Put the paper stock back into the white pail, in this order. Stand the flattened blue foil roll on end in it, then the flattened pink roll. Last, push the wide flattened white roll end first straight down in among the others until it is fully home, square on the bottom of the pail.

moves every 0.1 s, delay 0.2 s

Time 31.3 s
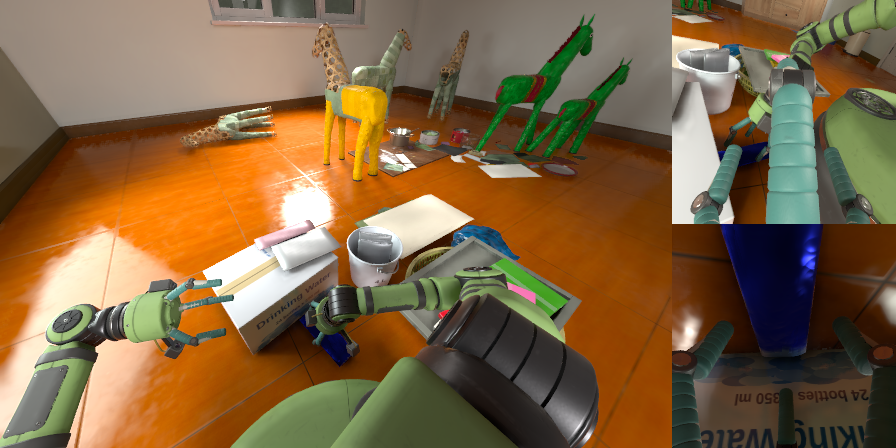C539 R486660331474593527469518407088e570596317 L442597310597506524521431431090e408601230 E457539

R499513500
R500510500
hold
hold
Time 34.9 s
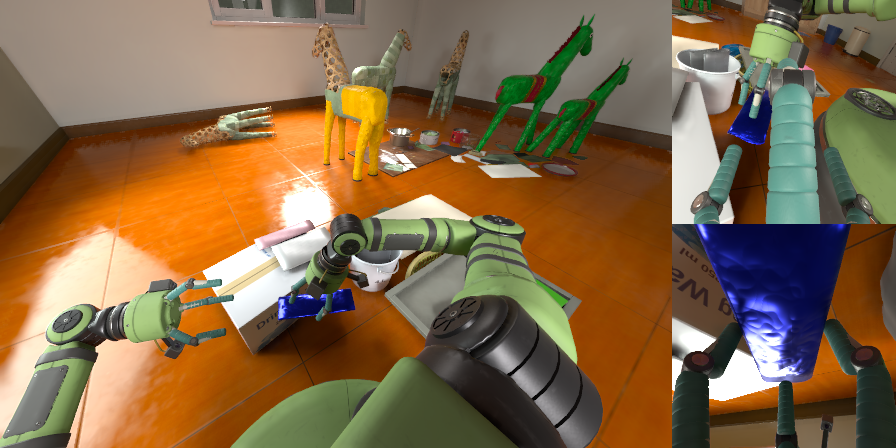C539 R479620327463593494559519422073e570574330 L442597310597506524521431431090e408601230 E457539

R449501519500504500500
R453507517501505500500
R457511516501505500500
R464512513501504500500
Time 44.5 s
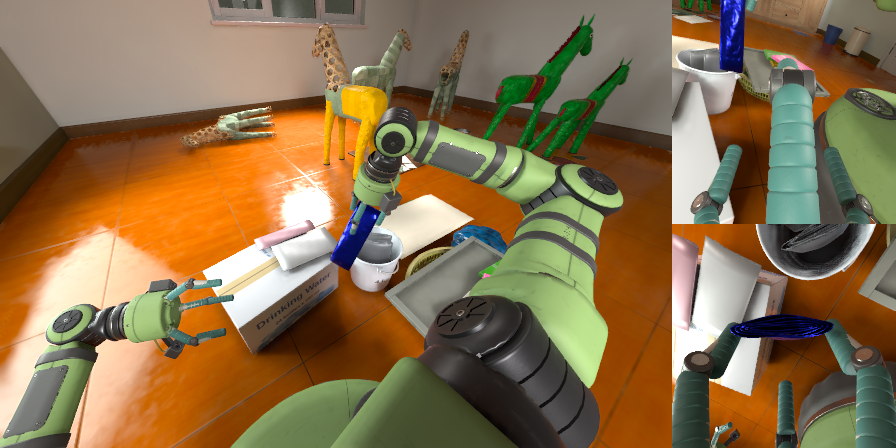C539 R513582359486596522599514502073e584545323 L442597310597506524521431431090e408601230 E457539

R517497511513488486500e504488493
R518496511513489486500e506483490
R516496510512489487500
R515496509511490488500
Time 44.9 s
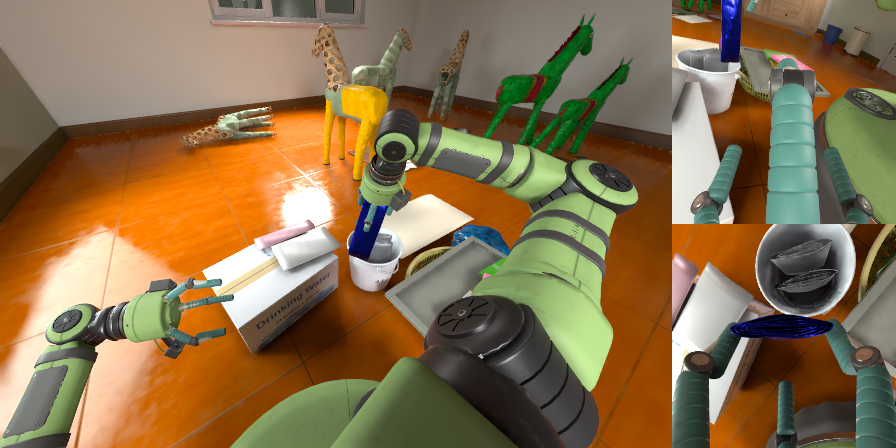C539 R519580363498593538598495517073e586542321 L442596310597506524521431431090e408600230 E457539

R512497507509492491500 L500500500
R508498505506495494500
R504499502503497497500
hold
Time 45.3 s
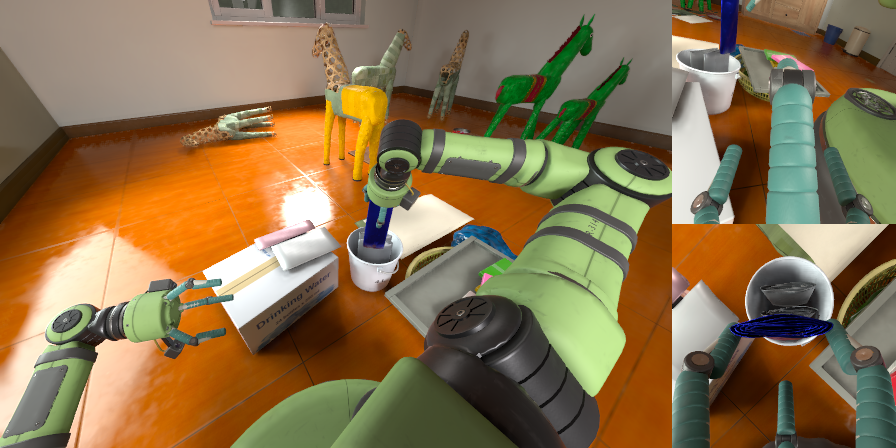C539 R525579366507586551593477527073e588536317 L442596310597506524521431431090e408601230 E457539

hold
hold
R500510500
R500522501
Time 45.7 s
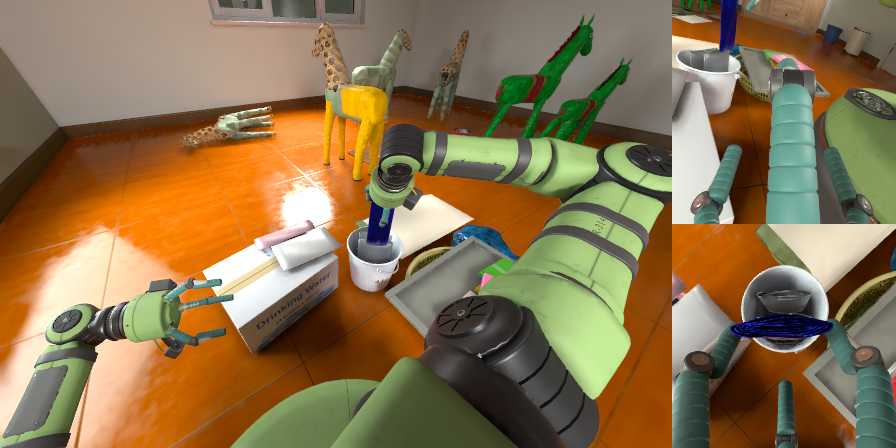C539 R526579367507584553592473529073e588534316 L442596310597506524521431431090e408601230 E457539

R499539502500501500500
R499550502500501501500
R498557501499501501500
R499558501
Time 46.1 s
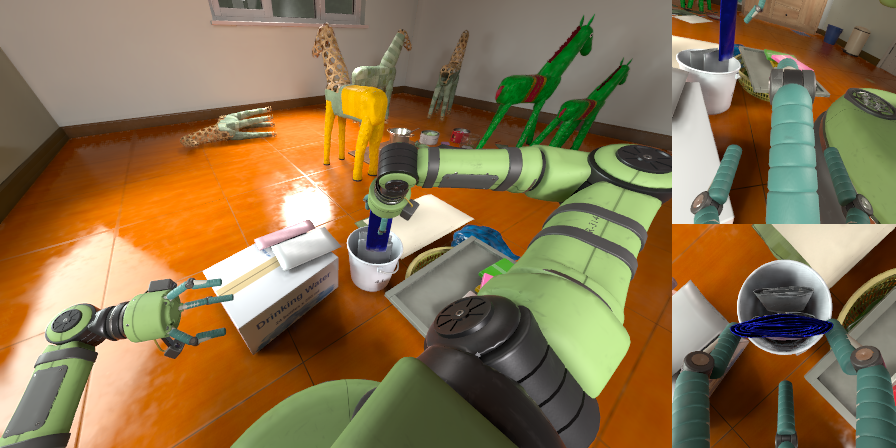C539 R526588367508584553592473529073e588535316 L442596310597506524521431431090e408601230 E457539

R499558502
R500556502
R500552501
R500547501
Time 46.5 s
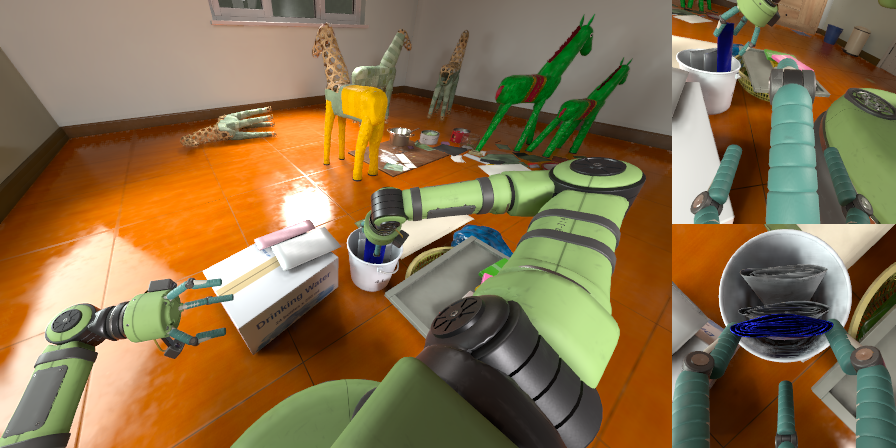C539 R525610368508585553592474528073e586540320 L442596310597506524521431431090e408600230 E457539

R500539501
R500531500
R500524499
R500520500
